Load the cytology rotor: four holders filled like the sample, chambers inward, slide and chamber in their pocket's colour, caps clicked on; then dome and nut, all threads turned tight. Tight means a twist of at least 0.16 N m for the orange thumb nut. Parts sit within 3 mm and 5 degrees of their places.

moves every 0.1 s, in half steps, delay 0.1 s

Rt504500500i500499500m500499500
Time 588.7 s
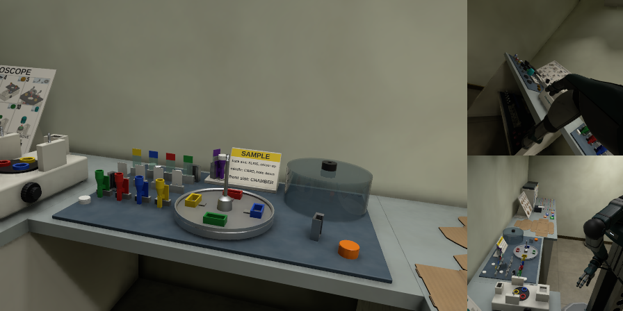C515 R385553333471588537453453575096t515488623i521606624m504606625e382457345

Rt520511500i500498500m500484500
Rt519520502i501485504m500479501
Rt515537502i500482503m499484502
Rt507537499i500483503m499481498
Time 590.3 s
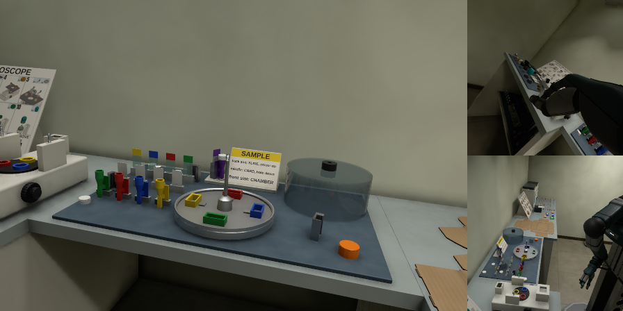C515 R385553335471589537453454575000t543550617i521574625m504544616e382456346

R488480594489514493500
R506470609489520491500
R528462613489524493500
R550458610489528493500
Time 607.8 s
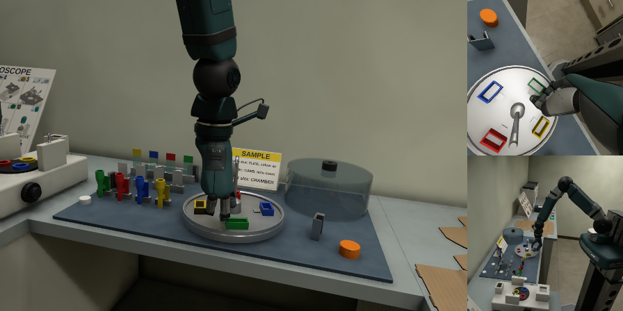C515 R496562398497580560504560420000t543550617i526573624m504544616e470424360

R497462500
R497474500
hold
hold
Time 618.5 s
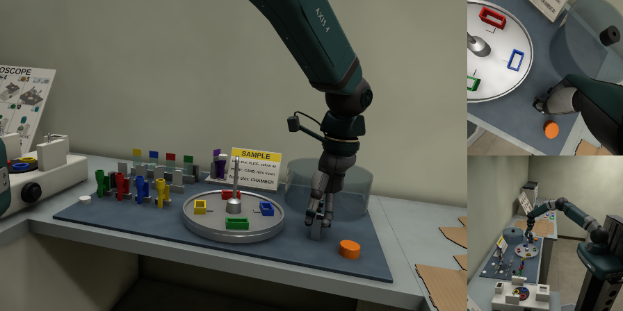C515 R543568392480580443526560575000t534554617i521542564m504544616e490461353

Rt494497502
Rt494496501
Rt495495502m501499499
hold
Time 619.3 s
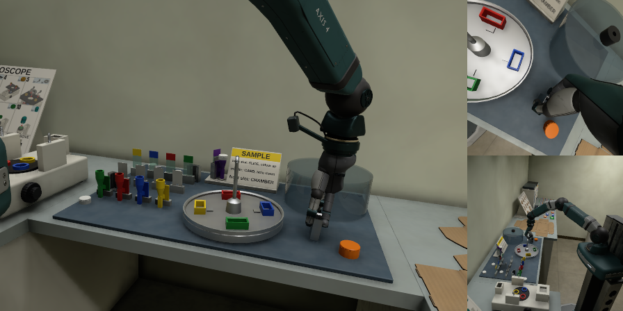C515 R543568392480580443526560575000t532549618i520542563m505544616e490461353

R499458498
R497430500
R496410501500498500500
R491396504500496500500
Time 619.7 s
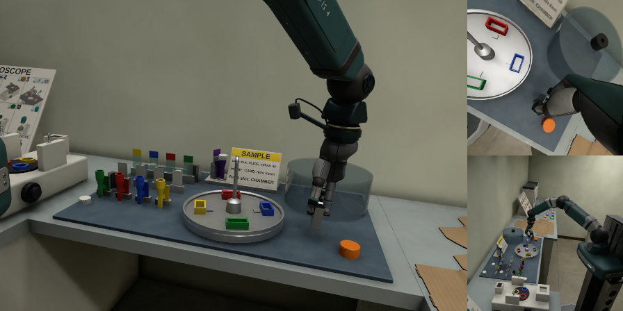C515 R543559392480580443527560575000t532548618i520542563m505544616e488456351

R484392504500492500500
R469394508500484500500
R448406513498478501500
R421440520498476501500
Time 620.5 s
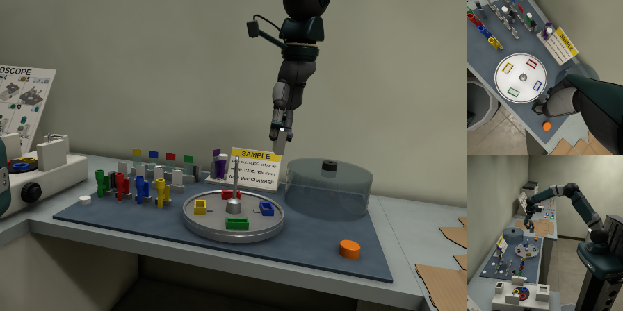C515 R520529398496580440506560580000t532548618i520542563m505544616e469431348

R392514528500474500500
R413546523498476501500
R436578517498480501500
R463598510500488500500
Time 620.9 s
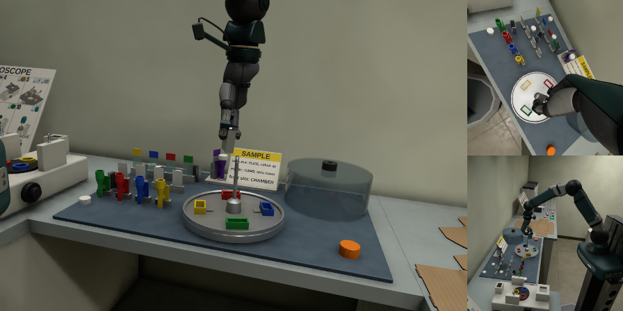C515 R499533403508580441490560579000t532548618i520542563m505544616e459427350

R482600506
R494584502500498500500
R498560501
R500532500
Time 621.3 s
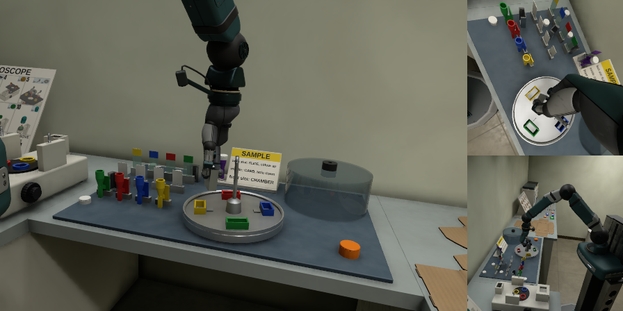C515 R493553405511580441485560578000t532548618i520542563m505544616e461434358

hold
hold
hold
hold
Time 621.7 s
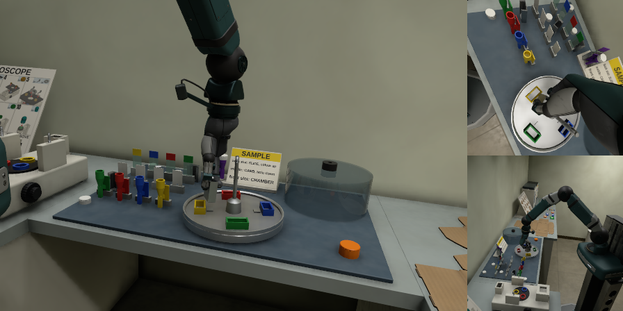C515 R493557405511580441485560578000t532548618i520542563m505544616e462436360

hold
hold
R502498499
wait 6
R489502498503514498500
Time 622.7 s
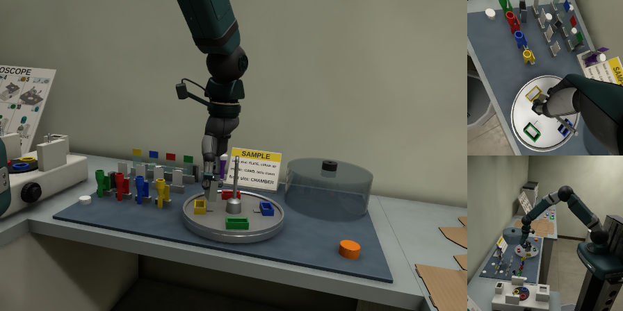C515 R494557405511580441485560578000t532548618i520542563m505544616e462436360

R479506498505526496500
R476506498508530497500
R479508498506526498500
R486508498504516499500
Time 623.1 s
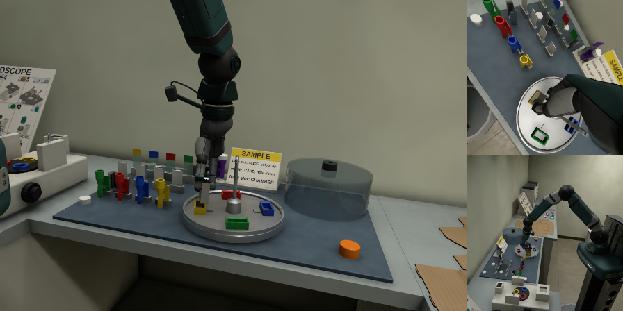C515 R489558404503582443500557582000t532548618i520542563m505544616e460435359

R494512499
R498514501
R500514500500500500500
R500512500
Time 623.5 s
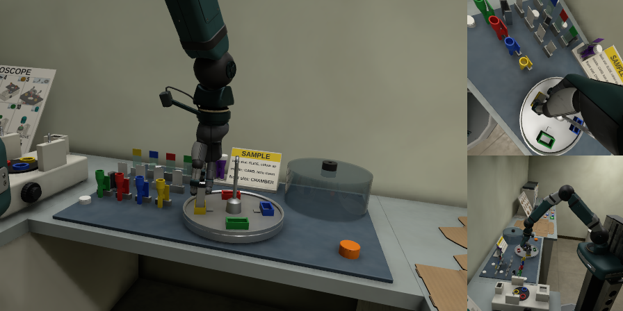C515 R488561404501583444504556583000t532548618i520542563m505544616e460435359

R498510501
R498506501
hold
hold
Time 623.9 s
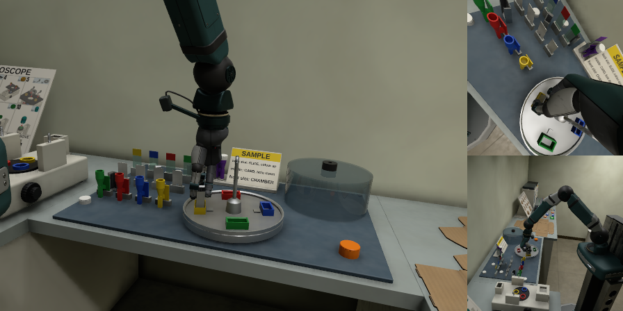C515 R488562404501583444504556583000t532548618i520542563m505544616e460436360

hold
Rt506504498m500501501
Rm500502501
Rt506503498m500503502
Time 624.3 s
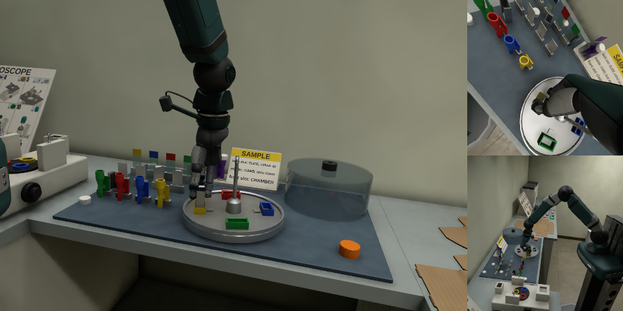C515 R488562404501583444504556583000t535549618i520542563m505544616e460436360

Rt505500498
Rt505500499m499500500
Rt503501499m500499499
Rt501502499m500498499
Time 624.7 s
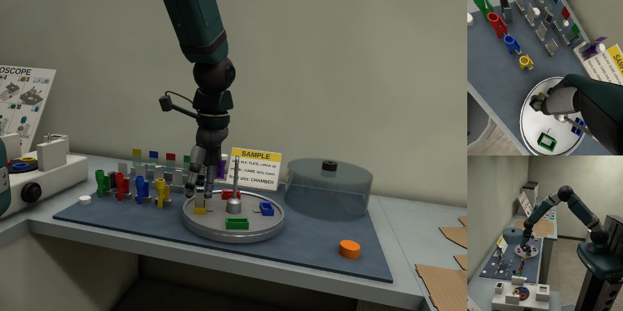C515 R488562404501583444504556583000t542551616i520542563m505546617e460436360

hold
hold
R502482499t500501499
R503462500
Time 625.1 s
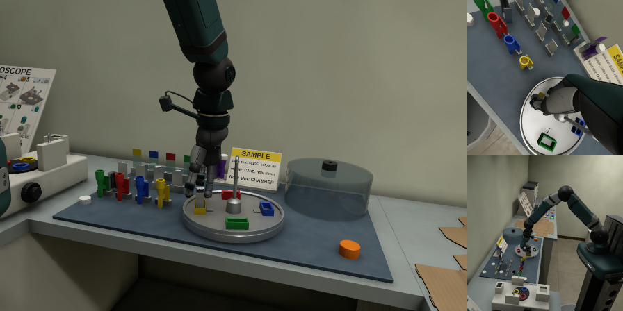C515 R488562404501583444504556583000t542552615i520542563m505544616e460436360

R502452499t500501499
R500454500t500501499
R500472500t500501499
R500490500t500501499
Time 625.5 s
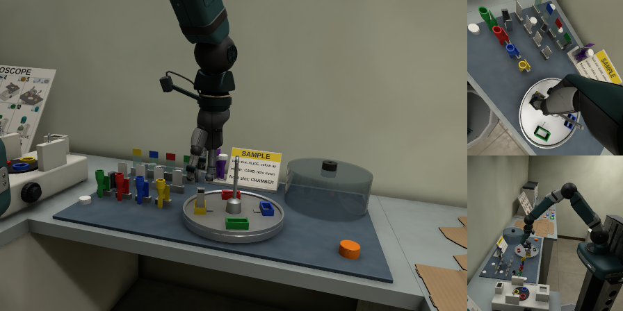C515 R488553404501583444504556583000t542554614i520542563m505544616e458431356

Rt500501499
Rt499502499
Rt500499501
hold
Rt500498501
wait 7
R478500514500492500500t501498502
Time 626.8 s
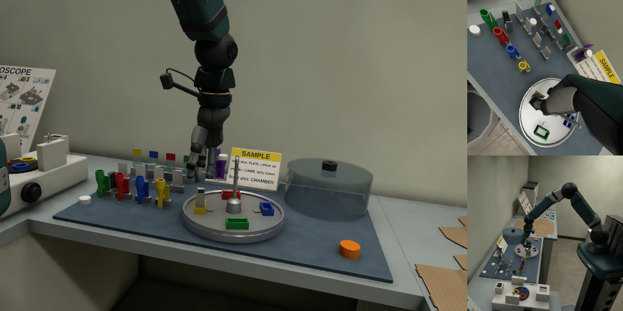C515 R488552404501583444504556583000t541553614i520542563m505544616e458430356

R454500528500482500500
R427500543497468500500
R409500551497454500500
R399500555497444500500t500500501
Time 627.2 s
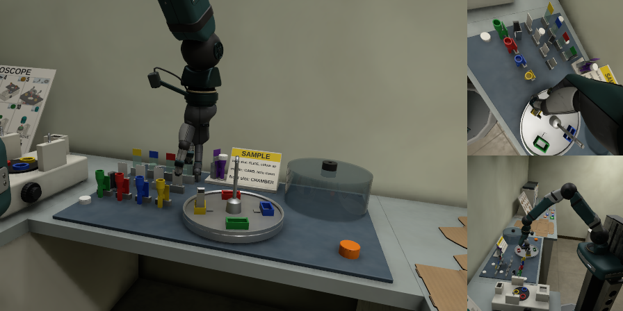C515 R480552410508582444493557582000t542551615i520542563m505544616e454431359

R398498556497438500500
R399500555497434500500
R403500553497434500500
R400500552497434500500t500499500
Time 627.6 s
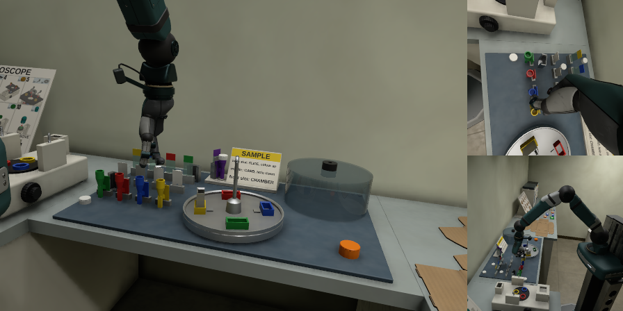C515 R459552422532581451458558570000t542551616i520542563m505544616e442433365

R400502552497438500500
R403506553497446500500
R412512549497454500500
R439524534498470501500
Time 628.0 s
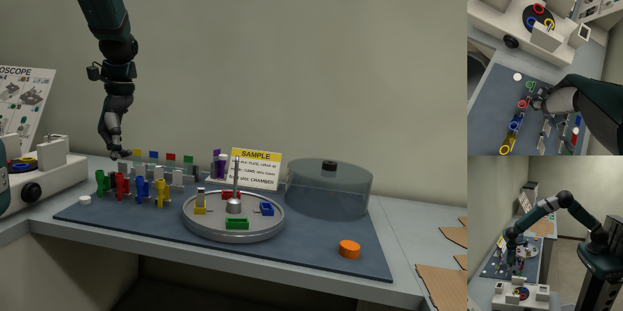C515 R439553434551580469432560543000t542550616i520542563m505544616e430438372

R464530519500484500500
R486520508
R497508502
hold
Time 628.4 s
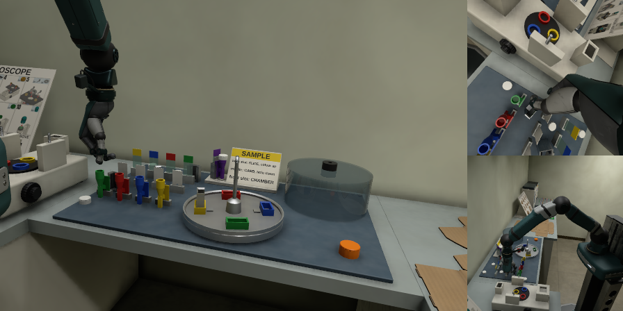C515 R430558439555580476427560531000t542550616i520542563m505544616e425444376

R502500499500500500500t500501500
hold
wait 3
Rt494500501
hold
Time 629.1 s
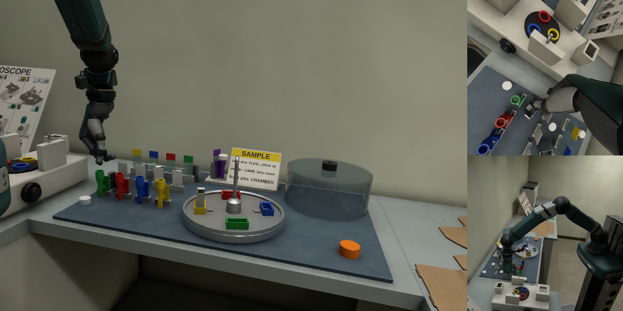C515 R430558439555580476427560532000t542551616i520542563m505544616e425444376

hold
hold
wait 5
R509506496
R520514493
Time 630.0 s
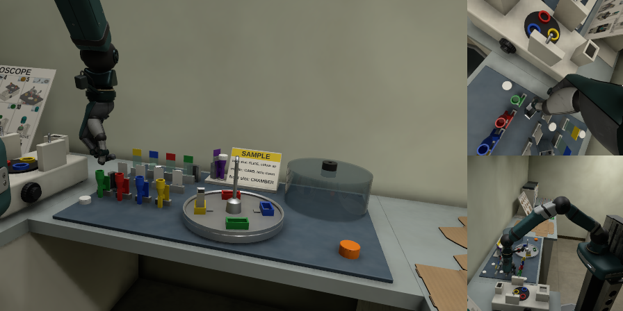C515 R430558439555580476427560532000t537551617i520542563m505544616e425444376

R526522491
R526524491
R517526493
R509526496
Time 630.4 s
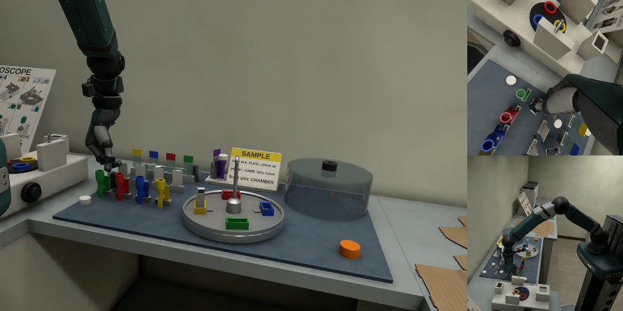C515 R434562438555580476427560531000t537551617i520542563m505544616e428445377

R503522498
R500516497
hold
R499502498
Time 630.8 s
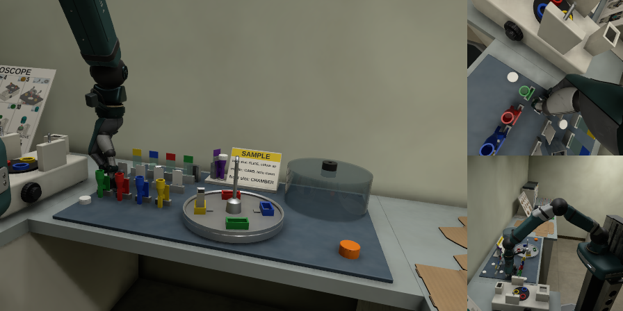C515 R436566437555580476427560532000t537551617i520542563m505544616e428448378

hold
hold
Rt491503500
Rt488504500
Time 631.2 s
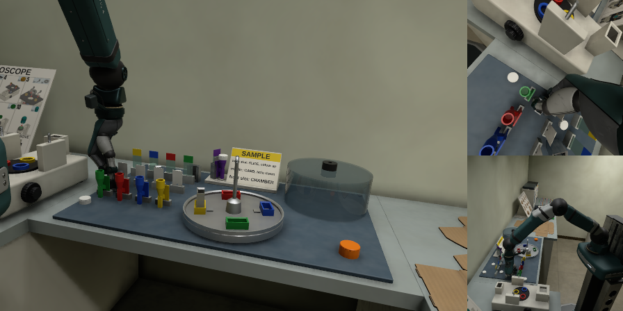C515 R435567437555580476427560532000t537551617i520542563m505544616e428448378

Rt488503499
Rt490502499
Rt492502499
hold
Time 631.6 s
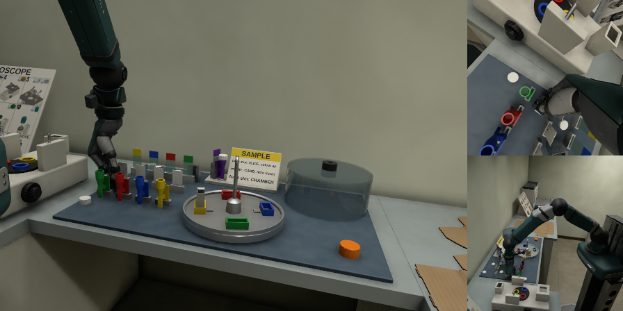C515 R435567437555580476427560532000t525554617i520542563m505544616e428448378

Rt495501499
Rt496496500
Rt498491501m499500499
Rt497489502
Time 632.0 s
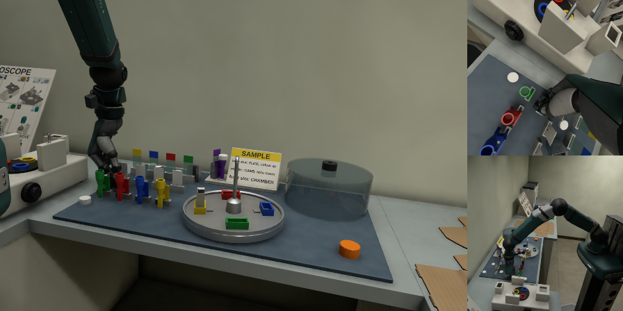C515 R435567437555580476427560532000t520553617i520542563m505544616e428448378

Rt497491501
Rt498497499m500502500
R500496500
R502482499500502500500
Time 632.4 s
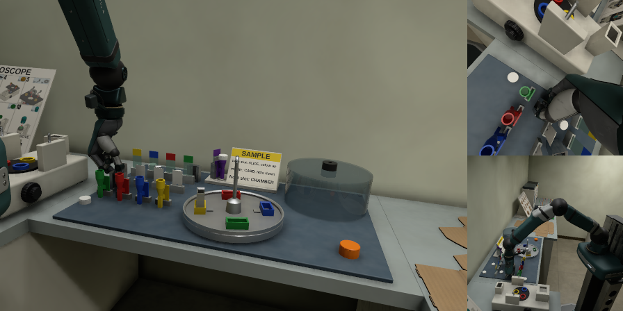C515 R435567437555580476427560532000t519544618i520542563m504545615e428448378

R502462499500504500500
R504436499500508500500
R509416499500512500500
R521404495500516500500
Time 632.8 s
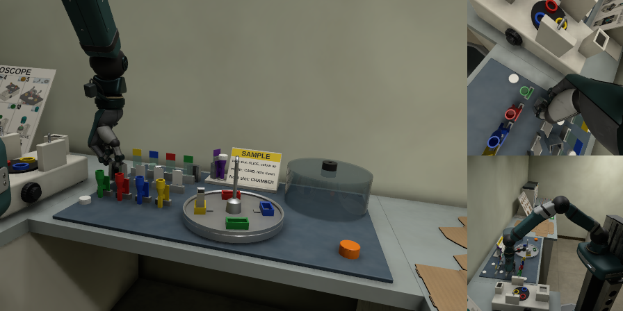C515 R436559436555580475428560534000t519545617i520542563m504546615e428443375

R533400491500520500500
R549406487500522500500
R566422482498524501500
R584446476498526501500
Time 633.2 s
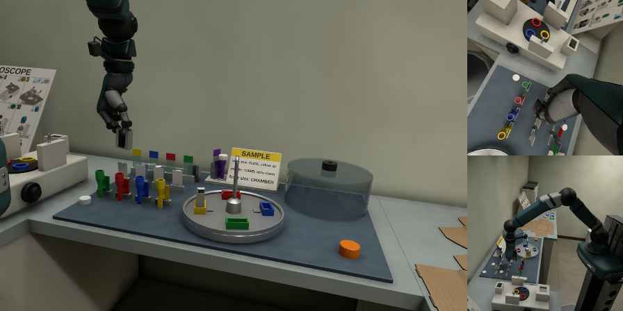C515 R442539434551580468433560544000t519545617i520542563m504546615e432432366

R599468473500528500500
R605488471500528500500
R605496471500530500500
R605500471498530501500
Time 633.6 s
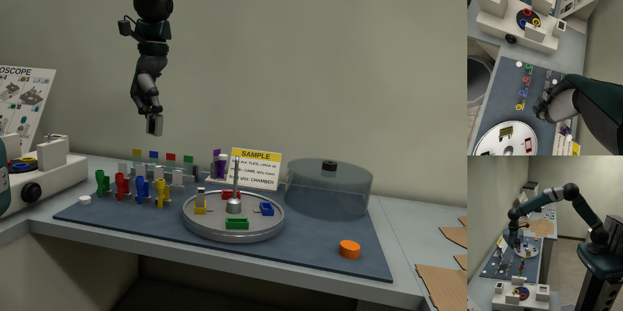C515 R462531428543580458443560556000t519545617i520542563m504546615e440428361

R605500471500530500500
R607500470500528500500
R607500470500528500500
R607500470500528500500
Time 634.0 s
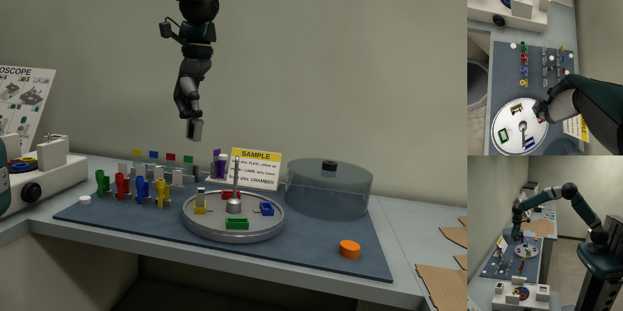C515 R484531422533580450457560567000t519545617i520542563m504546615e451430359

R607502470500528500500
R604508470500526500500
R602518471500524500500
R592540473500524500500
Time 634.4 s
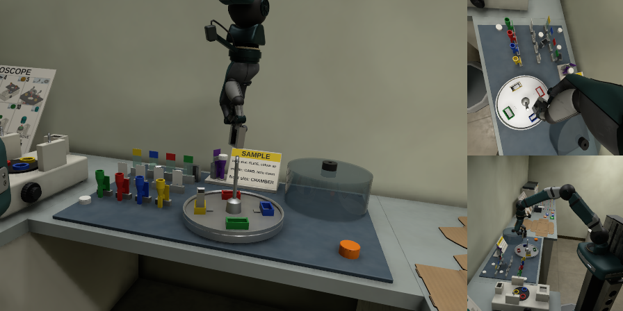C515 R507531415521580444471560574000t519545617i520542563m504546615e462434357

R578562478500522500500
R556582485502518499500
R533588491502514499500
R515576497502510499500
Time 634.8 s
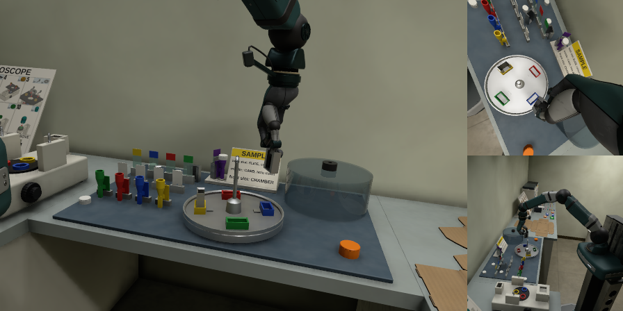C515 R523544410512580441484560578000t519545617i520542563m504546615e474445359

R506558498
R502530499502502499500
R500510500
R498500501500500500500
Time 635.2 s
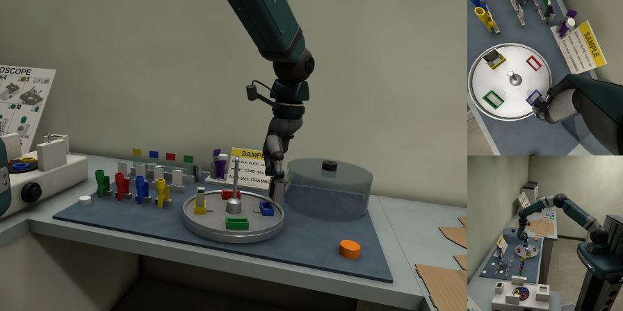C515 R525556409509580440488560579000t519545617i520542563m504546615e477452361

hold
hold
hold
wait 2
R494502499502510499500
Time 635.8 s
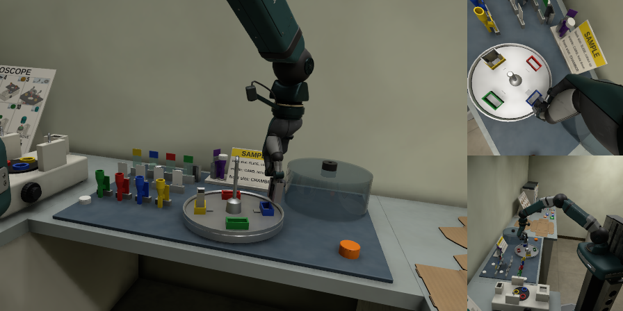C515 R525556409509580440488560579000t519545617i520542563m504546615e477452361

R489506498503520498500
R487506499503524498500
R487506499503522498500
R493510500502514499500
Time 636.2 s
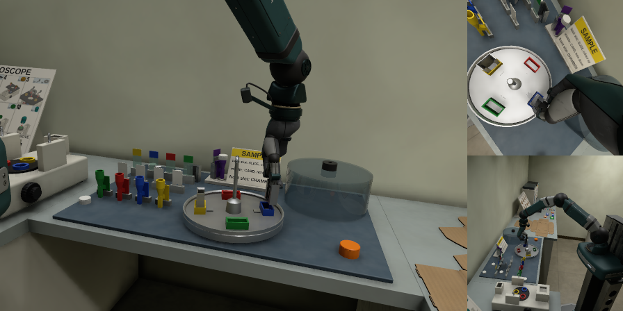C515 R523557409503581441498559581000t519545617i520542563m504546615e476450360

R497512500
R500514500
R498514501
R498512501
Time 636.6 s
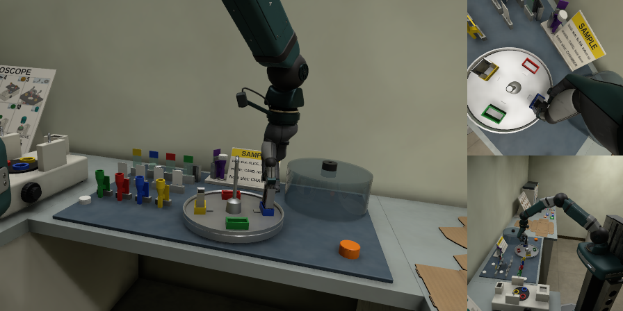C515 R522560409500581442503558581000t519545617i520542563m504546615e476451361

R497510502
R498506501
hold
hold
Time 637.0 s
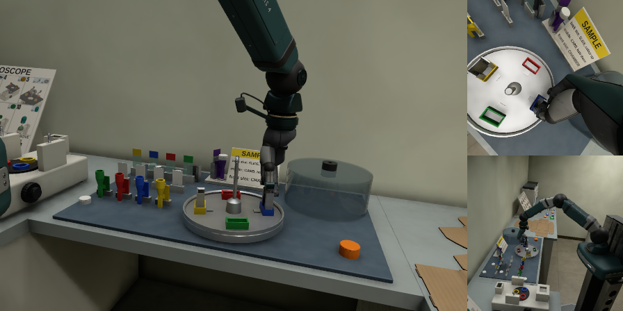C515 R522562410500581442503558581000t519545617i520542563m504546615e477452361

Rt507505501m501498501
Rt516513496m501497502
Rt516513496m501496502
Rm500498501
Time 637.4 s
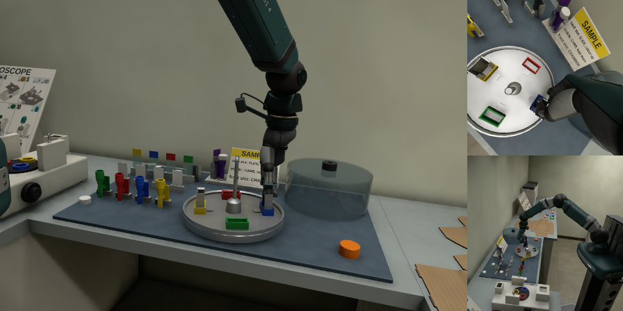C515 R522562410500581442503558581000t525549617i520542563m505545616e477452361

Rt501506498m499500499
Rt493504498m499502497
Rt491503499m499505498
Rm499506498
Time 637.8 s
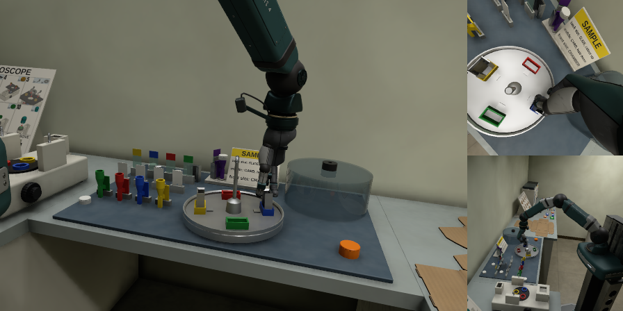C515 R522562410500581442503558581000t534557614i520542563m505543616e477452361

hold
Rm500502501
hold
hold
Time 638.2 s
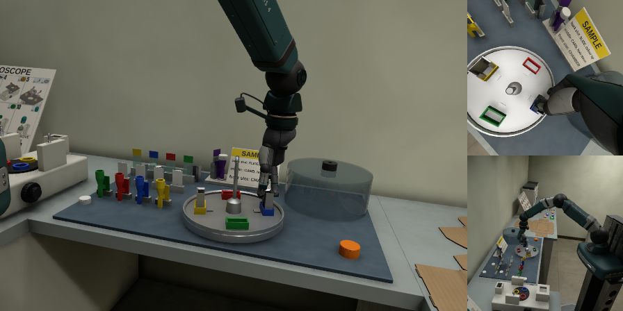C515 R521562410500581442503558581000t531558614i520542563m504549614e477452361

hold
hold
hold
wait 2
R501482502
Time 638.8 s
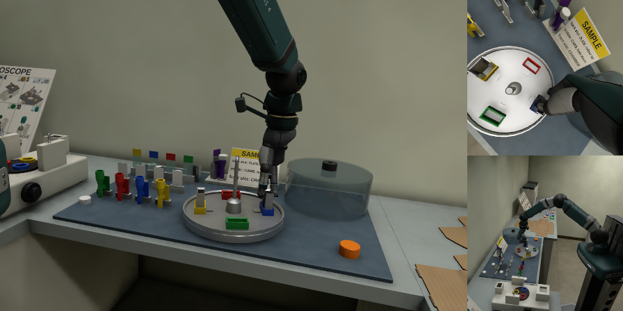C515 R521562410500581442503558581000t532557614i520542563m504548615e477452361

R503464500
R503452500
R500454497m501495500
R499472498
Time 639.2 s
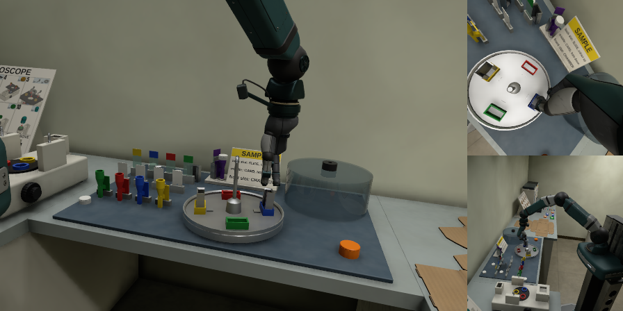C515 R522554410500581442503558581000t528558614i520542563m504549616e475449360

R500490500
Rm500499500
R500500500
hold
hold
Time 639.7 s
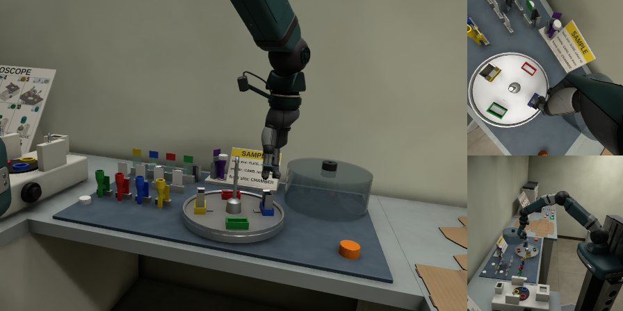C515 R522552410500581442503558581000t528558614i520542563m505544616e475447359

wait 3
Rt507495503
Rt509495502
hold
Rt504497501
hold
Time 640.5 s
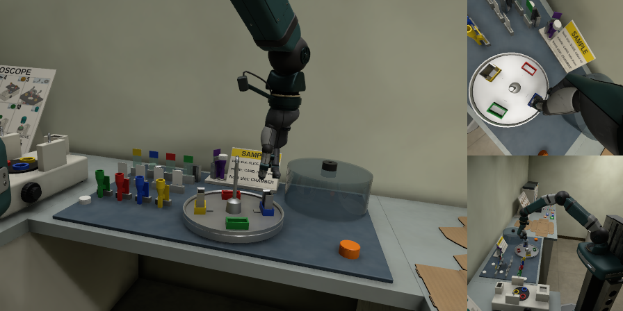C515 R522552410500581442503558581000t536554616i520542563m505544616e475447359

Rt500499501
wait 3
R491480504500494500500
R477462509500490500500
R448456520500482500500
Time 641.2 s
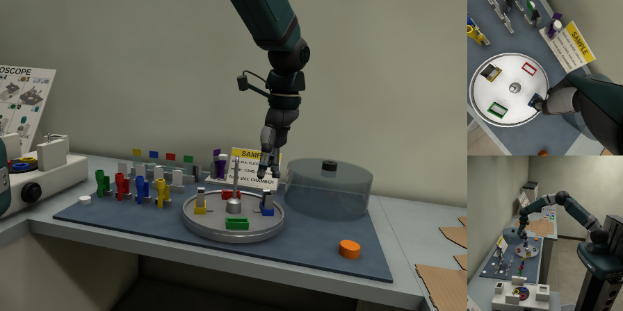C515 R521550410501581442502558581000t537552617i520542563m505544616e474446359

R423464531500474500500
R409478538498468501500
R403490540498466501500
R400496540498462501500
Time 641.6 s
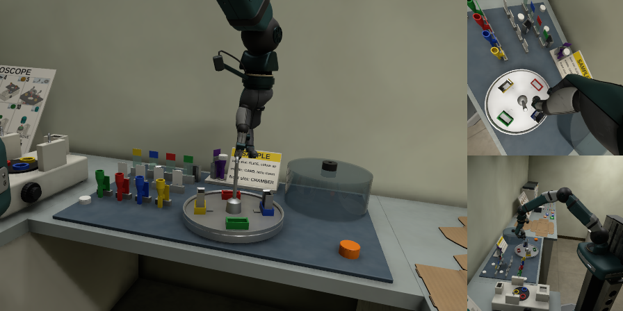C515 R507543416511581443488559580000t537552617i520542563m505544616e465439360

R399498541500458500500
R399500541500456500500
R400500540498454501500
R401500537498454501500
